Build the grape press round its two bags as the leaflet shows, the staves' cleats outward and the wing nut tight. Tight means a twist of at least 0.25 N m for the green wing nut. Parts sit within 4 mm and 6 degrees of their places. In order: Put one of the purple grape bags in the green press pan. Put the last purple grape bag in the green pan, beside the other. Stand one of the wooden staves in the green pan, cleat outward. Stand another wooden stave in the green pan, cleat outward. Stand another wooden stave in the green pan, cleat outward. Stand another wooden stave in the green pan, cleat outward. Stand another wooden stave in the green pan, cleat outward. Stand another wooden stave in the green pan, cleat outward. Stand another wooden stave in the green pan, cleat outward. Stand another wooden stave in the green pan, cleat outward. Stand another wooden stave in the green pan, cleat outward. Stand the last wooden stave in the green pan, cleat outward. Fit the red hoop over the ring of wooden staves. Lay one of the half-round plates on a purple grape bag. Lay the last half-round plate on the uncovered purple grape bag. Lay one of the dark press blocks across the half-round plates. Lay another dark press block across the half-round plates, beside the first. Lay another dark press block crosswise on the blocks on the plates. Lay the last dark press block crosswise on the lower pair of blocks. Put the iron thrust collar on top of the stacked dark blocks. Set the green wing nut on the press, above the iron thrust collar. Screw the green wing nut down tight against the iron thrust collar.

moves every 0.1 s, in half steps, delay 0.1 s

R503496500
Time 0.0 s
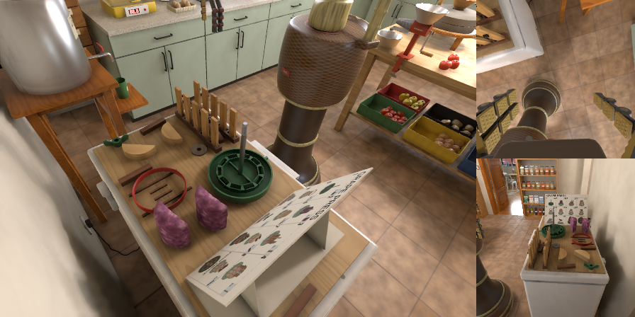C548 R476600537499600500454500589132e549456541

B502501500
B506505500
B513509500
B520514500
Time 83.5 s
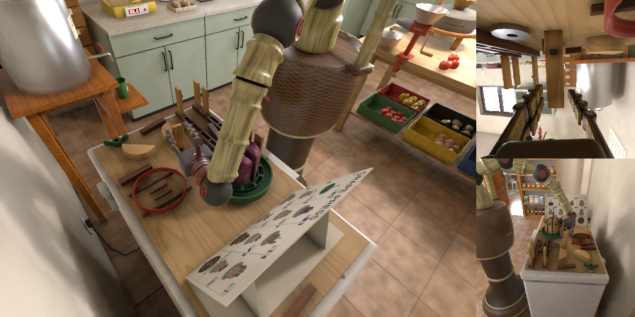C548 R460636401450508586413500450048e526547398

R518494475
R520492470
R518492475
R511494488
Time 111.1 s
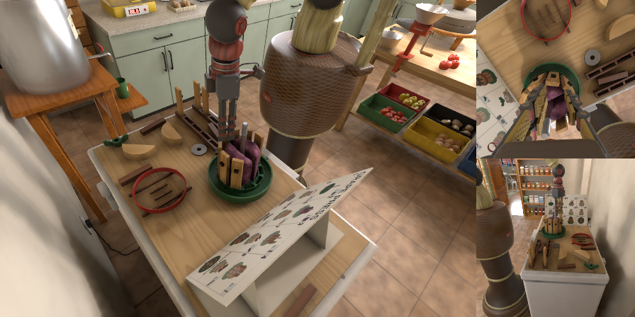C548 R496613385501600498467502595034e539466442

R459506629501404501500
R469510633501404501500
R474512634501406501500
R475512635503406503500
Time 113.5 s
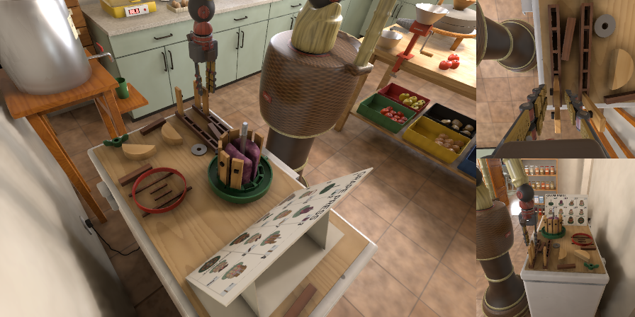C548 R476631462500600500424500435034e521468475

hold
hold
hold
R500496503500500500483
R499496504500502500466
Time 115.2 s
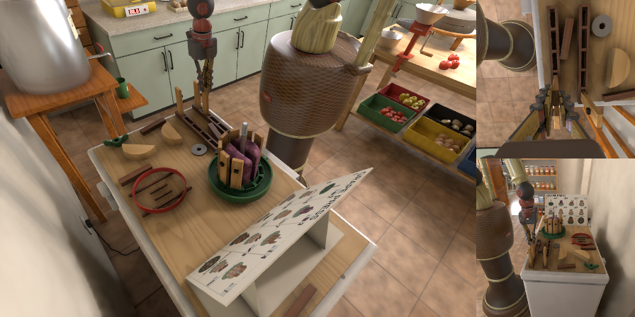C548 R475627462500600500424500435011e524466475

R534442449501528499500
R547430423500542500500
R559424405500554500500
R564422399499558499500
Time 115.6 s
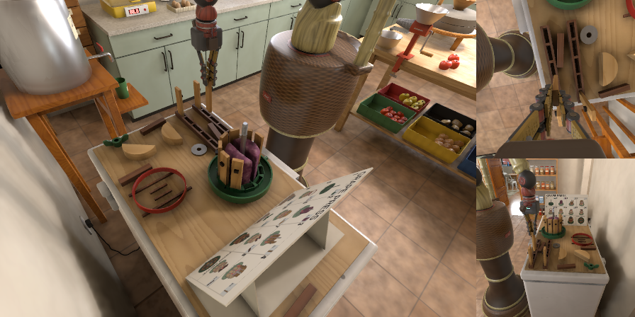C548 R482614450499600501411499454011e539457472

R566422397497558497500
R564422399497558497500
R566424400497558497500
R567426399497558497500
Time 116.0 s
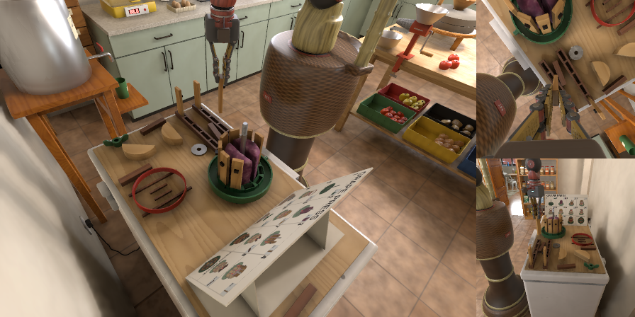C548 R494601432499600501401499488011e550452471

R570428396497558497500
R571436394499556499500
R573454390499550499500
R574472383497546497500
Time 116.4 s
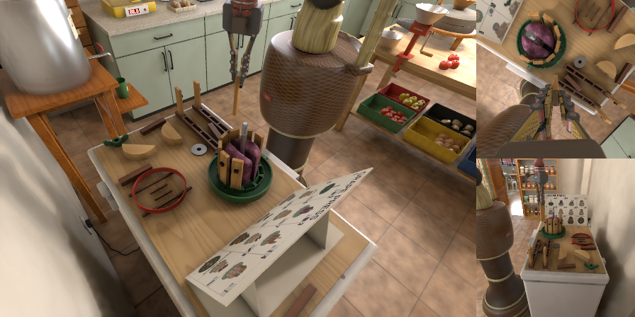C548 R508587411499600501404499528011e560448470

R571488377497546497500
R564498376497546497500
R553518382497548497500
R539540391497550497500
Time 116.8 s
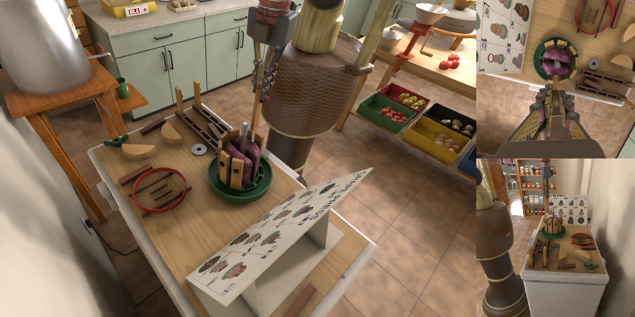C548 R523584383499600501420499560011e560451454

R518568410497550500500
R496590431497550500500
R474610457497546500500
R461616477497540500500
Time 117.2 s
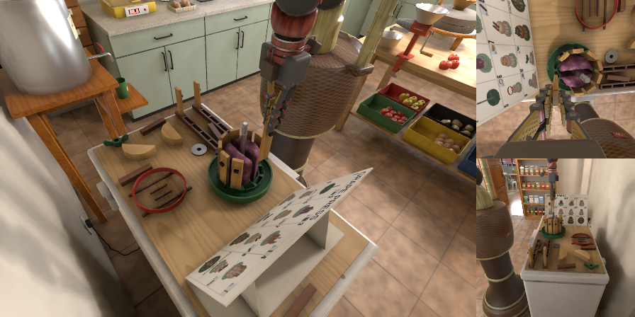C548 R526596367500600501441499581011e556459440

R464596494496528502500
R475564501496518502500
R487528505
R497508506499504501500
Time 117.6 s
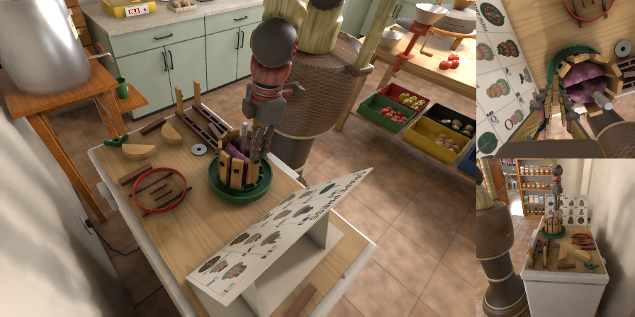C548 R519616363500600500461500592011e549470429

hold
hold
R499498501
hold
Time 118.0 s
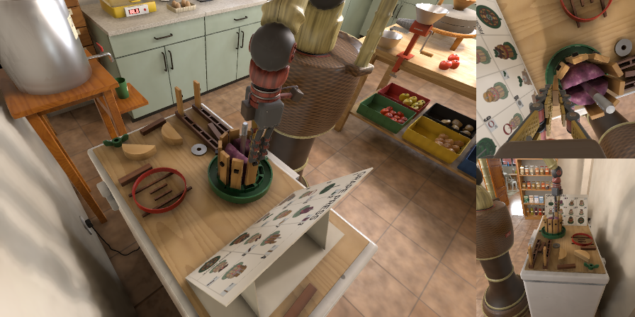C548 R519617363500600500462500592011e549470429

hold
R500496506
hold
R500496506
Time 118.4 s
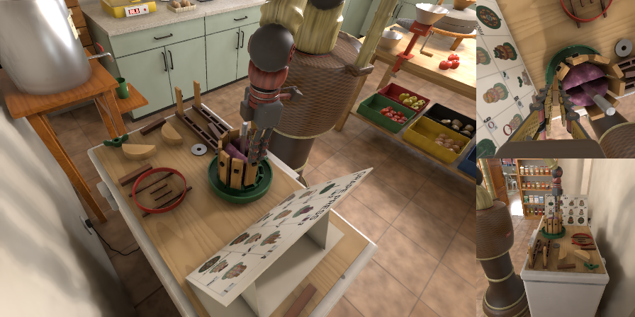C548 R518617363500600500462500592011e548470429

hold
hold
hold
R500508506499500499500
R503518508496500499500
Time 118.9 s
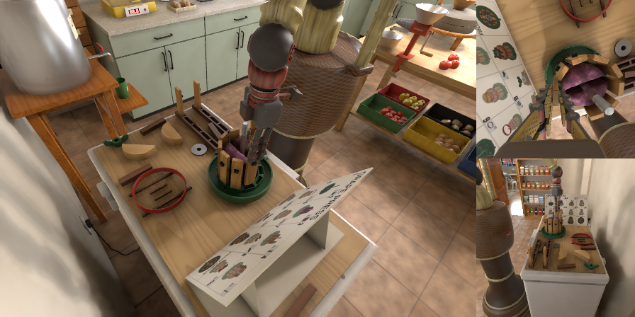C548 R518617364500600500462500592011e548470428

R502526510
R500524506
R502526504
R503524503500500500515
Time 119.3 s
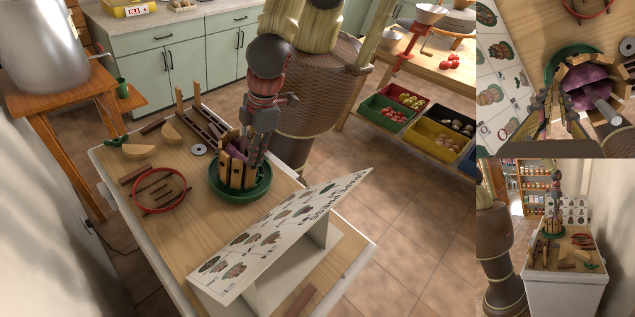C548 R518623364501600498462502592011e547472427

R501514501
R500502503
hold
hold
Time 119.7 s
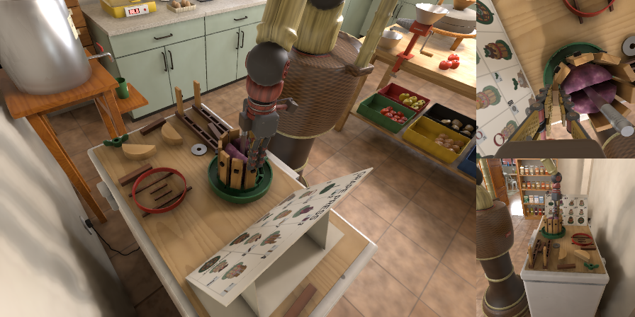C548 R518626364501600499462502592012e546474425

hold
hold
hold
hold
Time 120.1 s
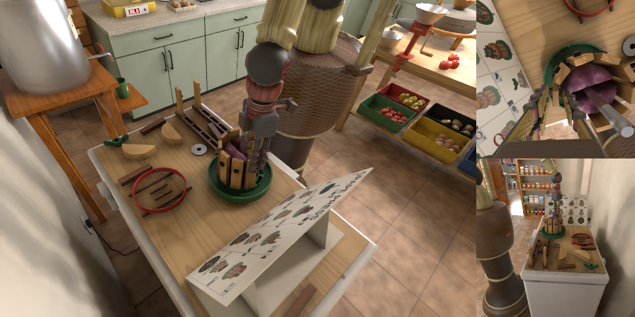C548 R518626364501600498462502592026e546475426

hold
hold
hold
R503496503
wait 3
R502478504
R499460504500500500508
R489448506500494500500
R474452514500488500500
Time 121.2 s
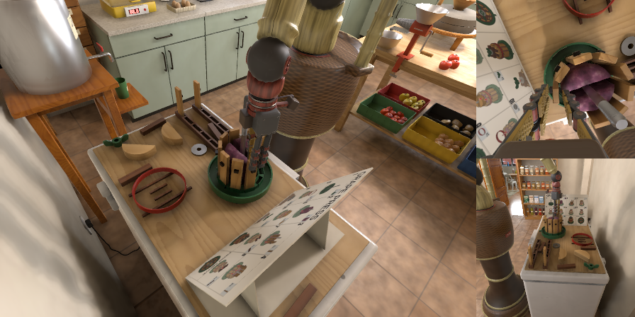C548 R519622364500600498462502592026e547472427

R440458529500472500500
R411464543500456500500
R395472563501444501500
R395480580501440501500
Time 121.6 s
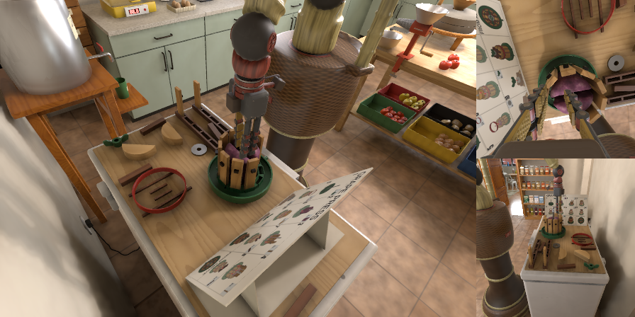C548 R505613370501600498441502581034e541468435

R409490598501436501500
R420498609501436501500
R433506618500436503500
R438512622500436503500
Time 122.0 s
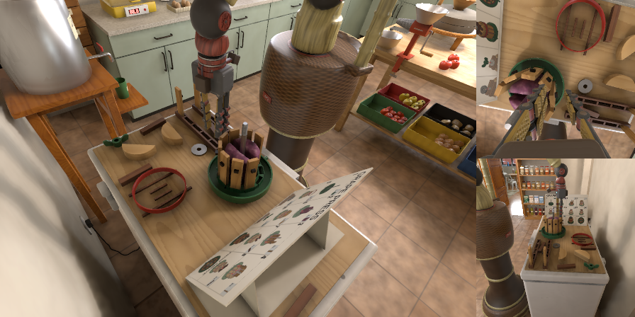C548 R486612390501600499412502548034e534466445

R442514624501438501500
R445516624501440501500
R445516624501440501500
R443514625501440501500
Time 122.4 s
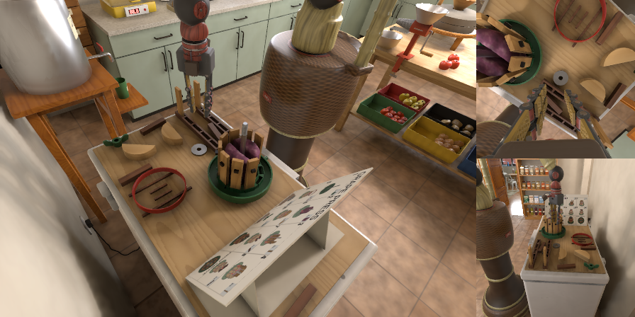C548 R476615411501600498401501512034e529465453

R439512624501440501500
R438512622500442503500
R436514621502442504500
R435514617503442503500
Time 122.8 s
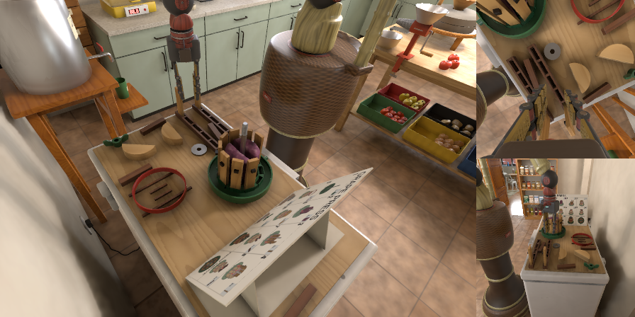C548 R464618436501600498404501471034e522466464

R441514604503448503500
R451518585501458501500
R471526552501474501500
R488536524503488500500
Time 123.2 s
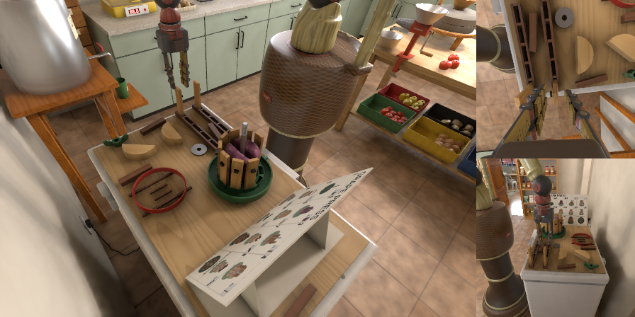C548 R451622457501600499421500439034e514470474

R500540506
R503540500
R503524500
R503508500500500503500
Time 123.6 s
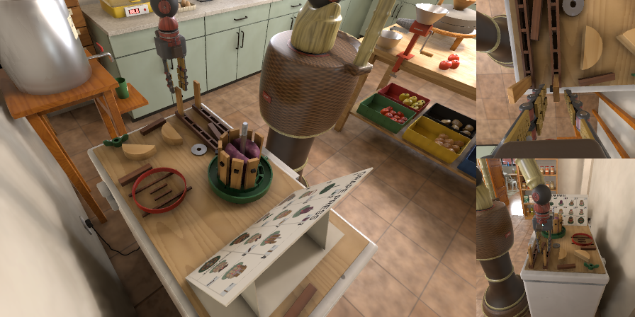C548 R450631460501600500424501435034e508476474

hold
hold
hold
hold
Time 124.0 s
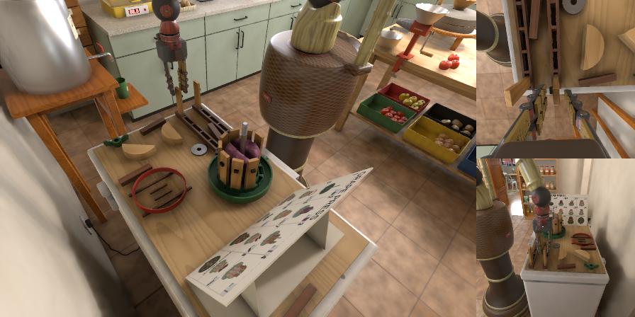C548 R449631460500600500424500435034e508476474

hold
R501498499
hold
hold
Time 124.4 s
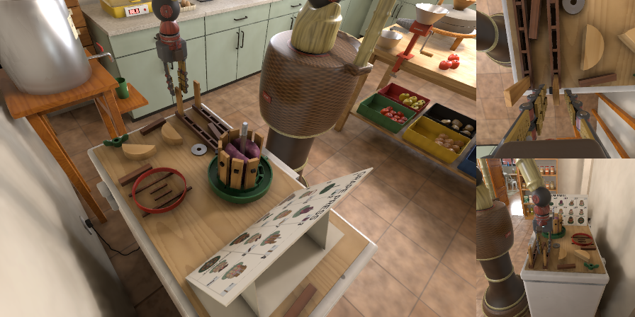C548 R449631460500600500424500435034e508476474

hold
R504496498500500500483
R504494498500500500466
R504494498
hold
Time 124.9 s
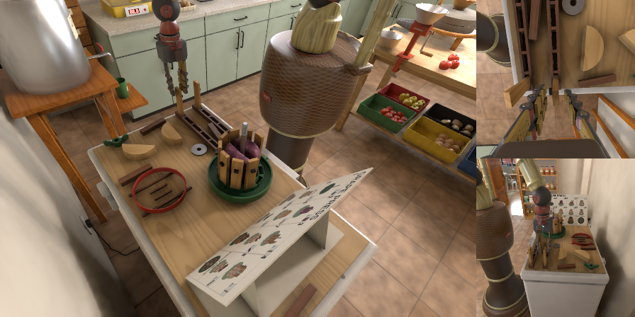C548 R450631459500600500424500435033e508476473

hold
hold
hold
hold
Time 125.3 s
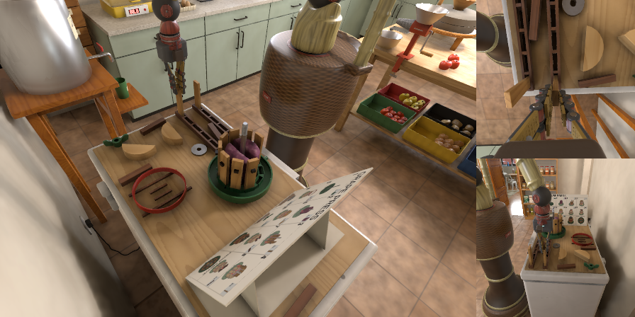C548 R450631459500600500424500435011e508476473

hold
R501494501
R501478501
R503462500
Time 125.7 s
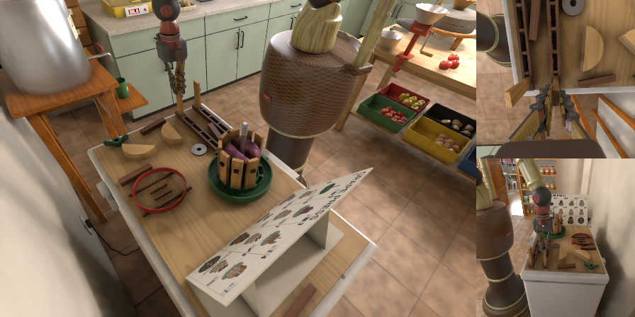C548 R450630459500600500424500435011e508476473

R510456495500502500500
R524462489500506500500
R551470471500514500500
R581476455500522500500
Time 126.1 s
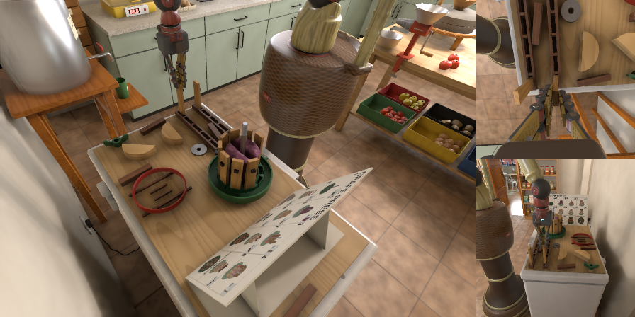C548 R452623458500600500422500437011e513471474

R604480441500528500500
R615480435500532500500
R619484434500534497500
R617484434500534497500
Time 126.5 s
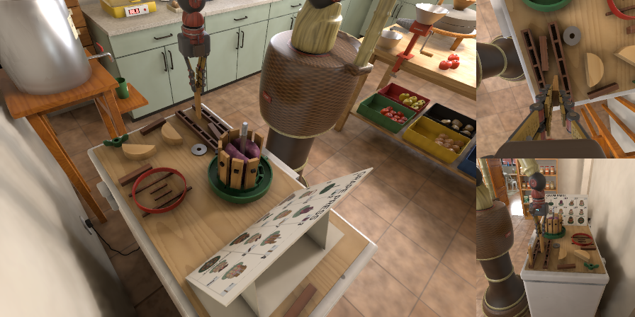C548 R473619445499600501411499454011e526464469

R615486435497534497500
R615486435497534497500
R615486435497534497500
R617486434500534497500
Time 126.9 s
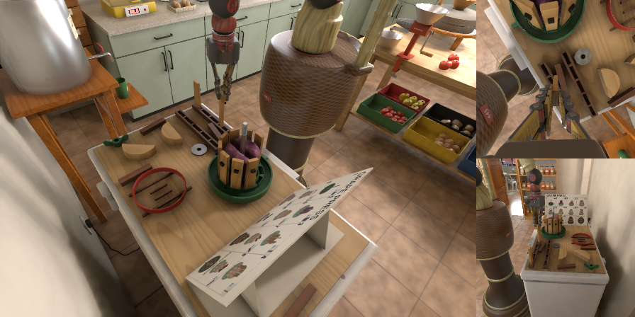C548 R496617432499600501403499476011e539459464

R615484432499534499500
R611484428497534497500
R606482424497536497500
R602484420498538496500
